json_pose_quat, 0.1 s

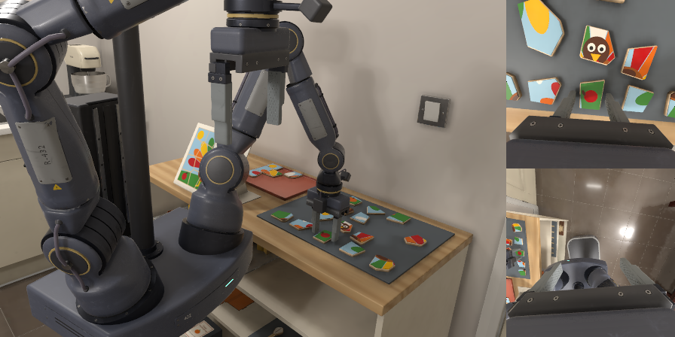R 354 -130 453, 0 0 -100, 0 -100 0, 110. L 265 392 24, 0 0 -100, 97 -23 0, 56. Base. Camera 644 -570 587, -51 79 -35, 84 55 2
{"right": {"position": [0.354, -0.130, 0.453], "rotation": [0.000, 1.000, 0.000, -0.001], "gripper": 0.110}, "left": {"position": [0.265, 0.392, 0.024], "rotation": [0.001, -0.783, -0.621, -0.002], "gripper": 0.056}, "base": [0.000, 0.000, 0.000]}

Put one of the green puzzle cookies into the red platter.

{"left": {"position": [0.266, 0.392, 0.024], "rotation": [0.000, -0.783, -0.622, -0.003], "gripper": 0.039}}
